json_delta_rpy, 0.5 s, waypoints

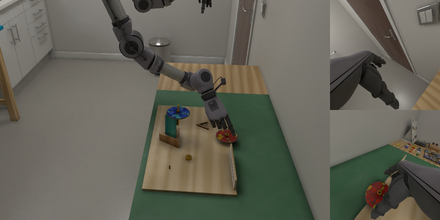R 529 -389 74, 37 7 -93, 12 -99 -2, 71, tips 15 -12 123, 26 104 125, 5 43 74, -11 40 66, -27 38 60. L 584 422 336, 7 2 -100, -48 -87 -5, 96, tips 15 12 123, 26 -105 124, 5 -106 125, -16 -106 122, -40 -102 103. Base. Camera 177 -1472 862, 8 84 -54, 100 -9 0

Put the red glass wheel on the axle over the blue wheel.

{"right": {"position": {"x": 2.1, "y": -0.4, "z": -48.8}, "rotation": {"roll": 0.1, "pitch": -0.1, "yaw": 0.1}, "thumb": {"thumb_x": -0.4, "thumb_y": 0.4, "thumb_z": 0.4}, "index": {"index_x": -0.3, "index_y": 0.1, "index_z": -0.1}, "middle": {"middle_x": 0.0, "middle_y": 0.0, "middle_z": 0.1}, "ring": {"ring_x": -0.2, "ring_y": 0.0, "ring_z": 0.1}, "little": {"little_x": -0.3, "little_y": -0.1, "little_z": -0.7}}, "left": {"position": {"x": -0.2, "y": 0.0, "z": -0.1}, "rotation": {"roll": -0.1, "pitch": 0.0, "yaw": 0.0}}, "base": {"forward": 0.0, "left": -0.1, "turn_left": 0.0}}
